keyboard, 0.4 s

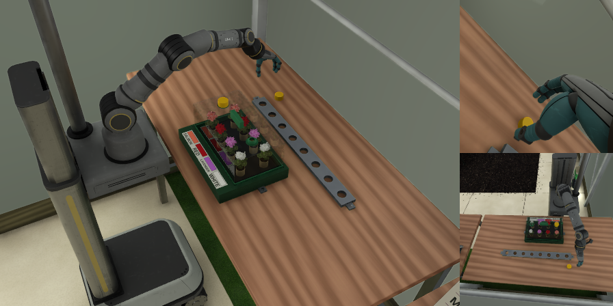R 137 1010 1465, 3 100 2, 90 -4 44, 57, tips 12 4 105, 18 74 106, 4 74 106. Base. Camera 1116, 0 70 71, 100 1 0

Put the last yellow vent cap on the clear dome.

> d31 f37 s17
